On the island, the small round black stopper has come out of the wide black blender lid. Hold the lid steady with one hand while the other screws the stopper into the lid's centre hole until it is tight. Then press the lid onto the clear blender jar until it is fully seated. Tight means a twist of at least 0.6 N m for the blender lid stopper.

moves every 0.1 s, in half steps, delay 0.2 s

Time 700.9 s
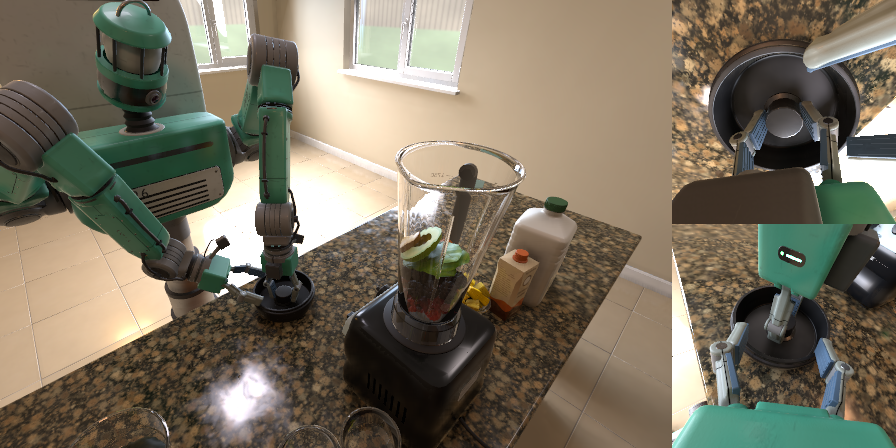C533 R458636395589545509510500401080e389533369 L471644397500600499405500530040e468522447

L502504504500576500500
L503504502500568500500
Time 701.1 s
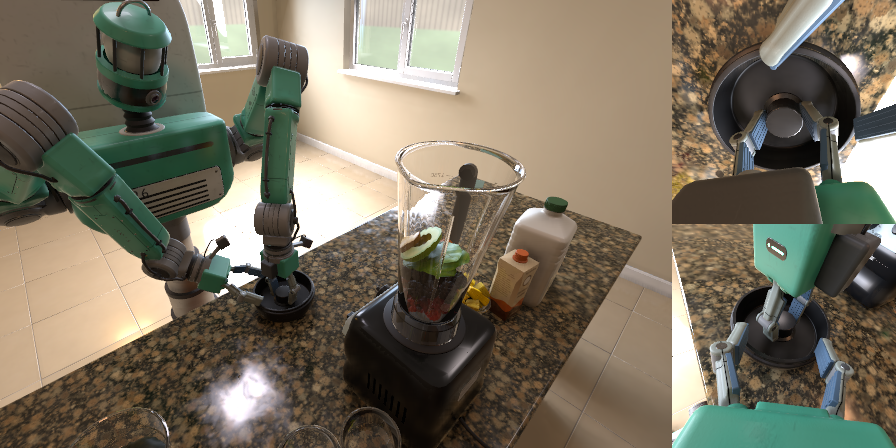C533 R458636395589545509510500401080e389533368 L471644397500600500419500558040e473523449

L503504502500560500500
L502504501500552500500
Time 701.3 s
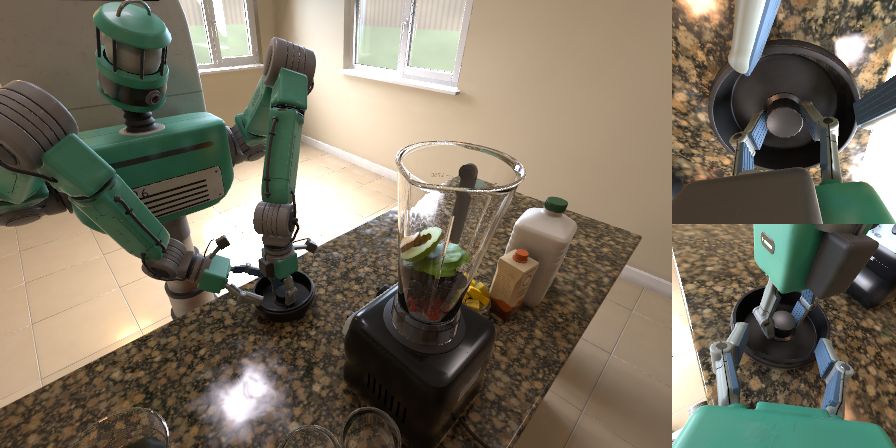C533 R458636395589545509510500401080e389533368 L471644397500600500435500576040e476524450

L502504501502544501500
L502504501502532501500
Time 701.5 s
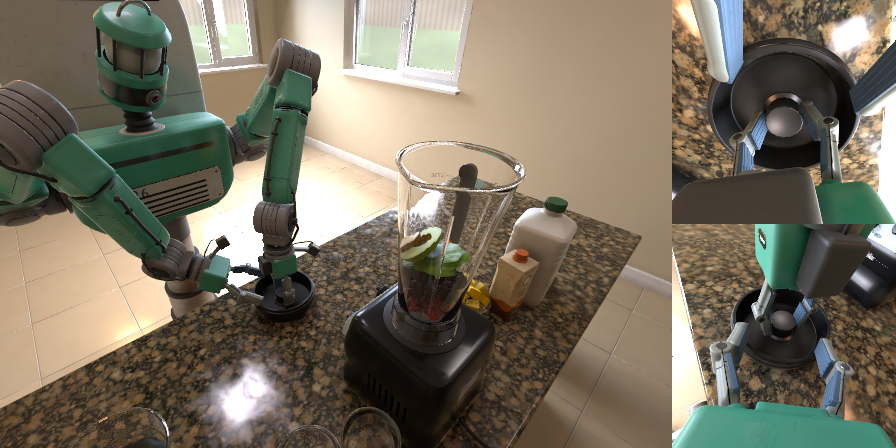C533 R458636395589545509510500401080e389533368 L471644397500600499449501586041e479525451

hold
hold
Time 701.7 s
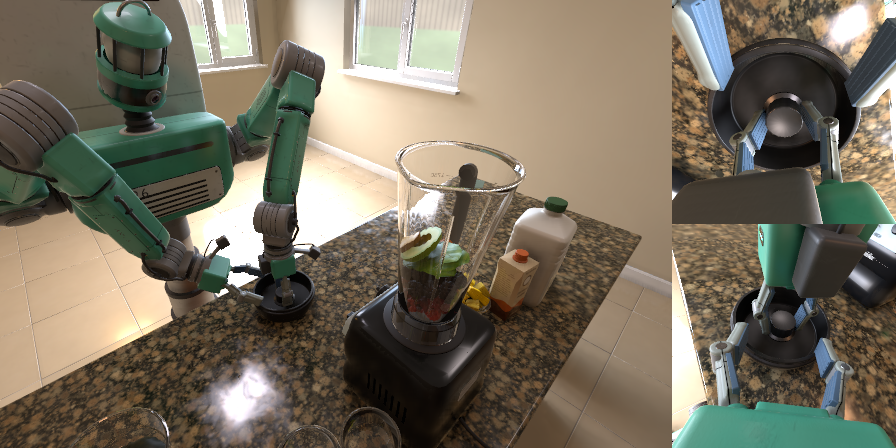C533 R458636395589545509510500401080e389533368 L471644397500600500459500591041e481526452

L502500501500500500500
hold
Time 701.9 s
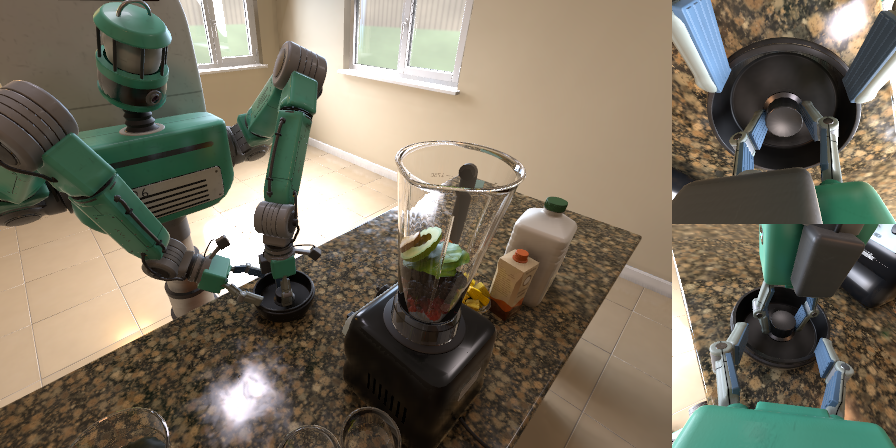C533 R458636395589545509510500401080e389533368 L471644397500600500461500592040e482527452

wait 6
L502498501500500500517
hold
hold
hold
hold
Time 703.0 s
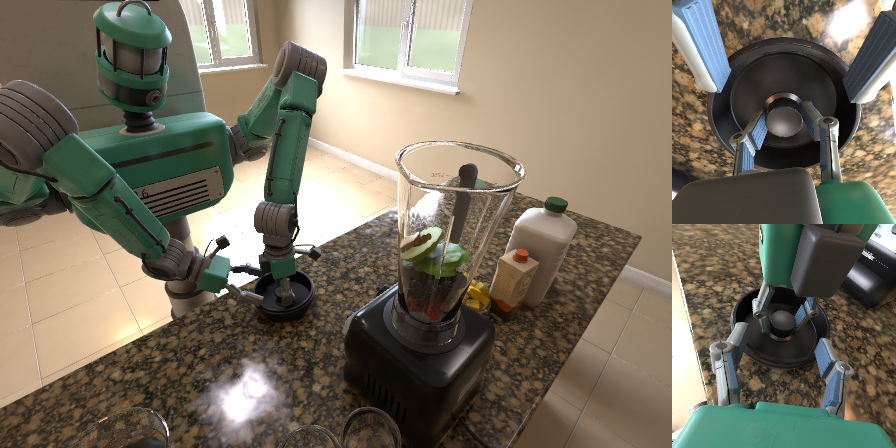C533 R458636395589545509510500401080e389533369 L471644397500600500461500592040e482527452

hold
hold
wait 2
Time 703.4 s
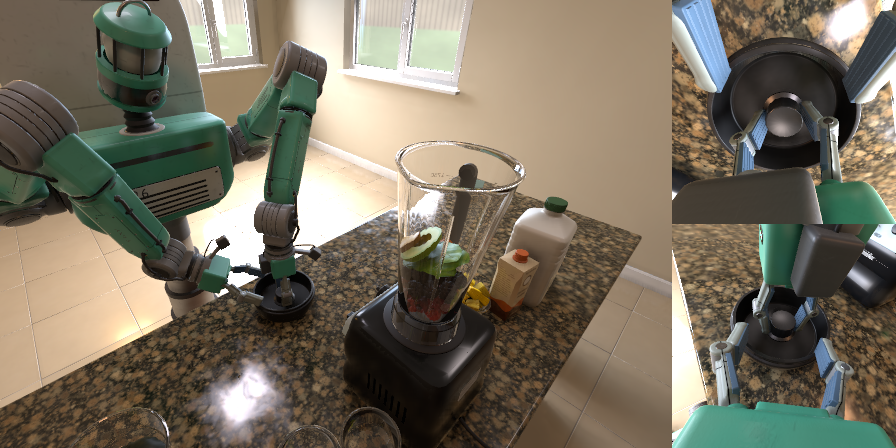C533 R458636395589545509510500401080e389533369 L471644397500600500461500592041e482527452

L500500500
R499522502501500506504
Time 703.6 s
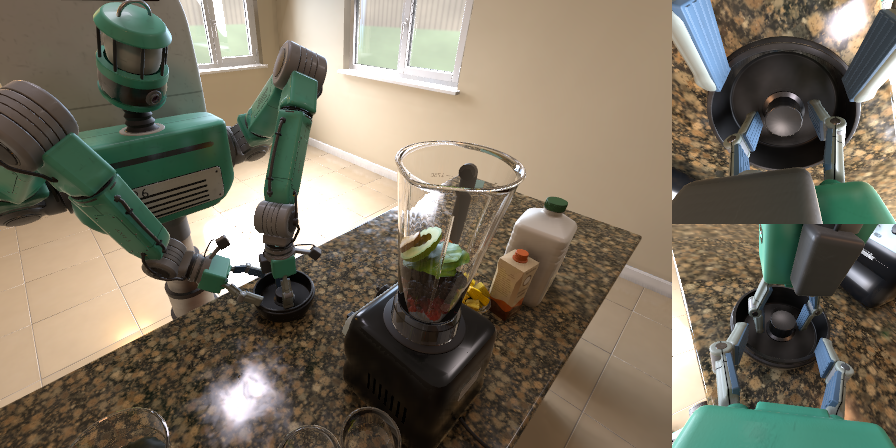C533 R458636395589545509510500401080e389533369 L471644397500600500461500592058e482527452

R499516502 L500500500496500502500
R499508502 L500500500491496506500
R497494501 L500500500485486512500
R494476501500500504500 L500496500483478515500
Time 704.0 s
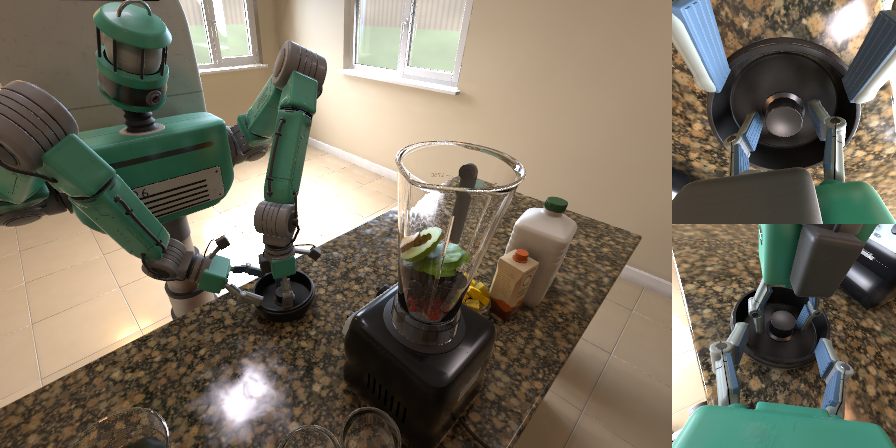C533 R458636395589545509510500401080e389533368 L471645397499600499461501592058e482527453

R493452500 L497494501482476517500
R489434498 L497492501480474516500
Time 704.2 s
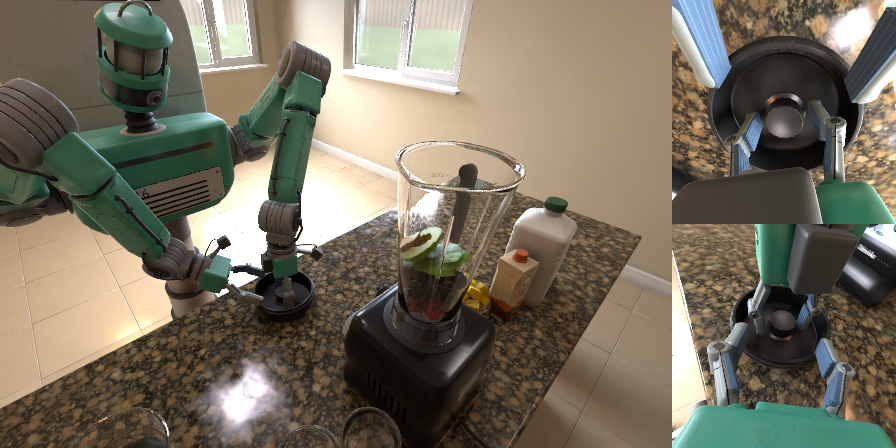C533 R458636395588546510510501401083e388532369 L472645397495600494457503590058e484526455

R483432485 L497492501480474516500
R480438468 L496492500480474516500
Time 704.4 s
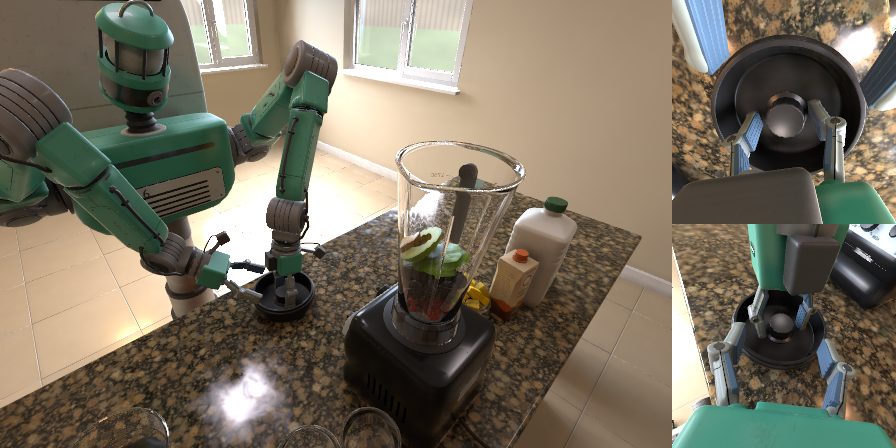C533 R458632395588547509510500401085e385528370 L472645397490599487449506586058e487526458

R476454452 L497494498480474516500
R473468441 L497494498480474516500
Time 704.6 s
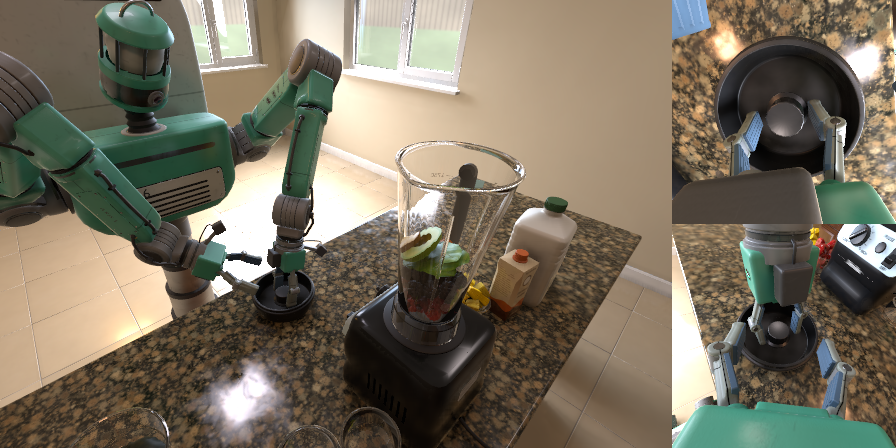C533 R457625394588547509510500401085e379522370 L472644397486597479441509580058e489526461

R470480434 L497494498480474516500
R471482433 L497494498480474516500
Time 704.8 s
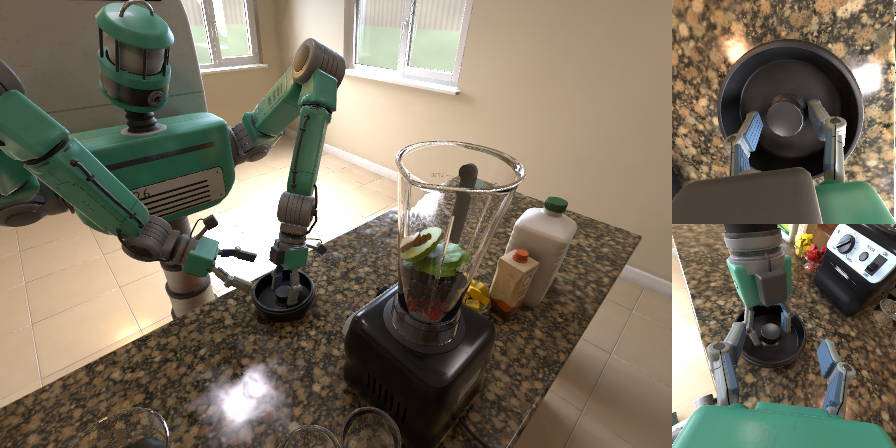C533 R455620389588547509510500401085e372519367 L472644397483594471433510573058e491526464

R472484435 L497494501480476516500
R473486441 L499494502480476516500
